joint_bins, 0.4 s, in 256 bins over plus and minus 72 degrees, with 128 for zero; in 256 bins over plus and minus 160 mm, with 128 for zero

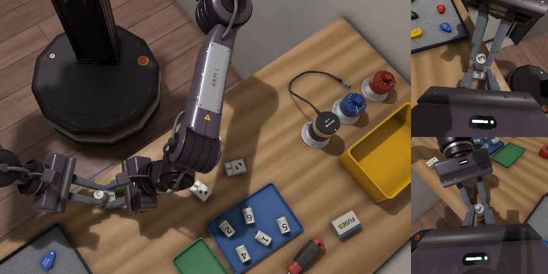R joints 90 1 -120 57 -15 28 -95, 607 178 55, 7 73 -68, 100 -9 1, 20. L joints 61 45 -64 63 -66 24 -156, 603 202 21, 14 -72 -68, -98 -20 0, 30. Torso joints 667. Camera 762 350 883, -34 7 -94, -1 100 8

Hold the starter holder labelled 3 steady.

129 134 135 155 120 74 159 34 128 128 128 128 128 128 128 0 128
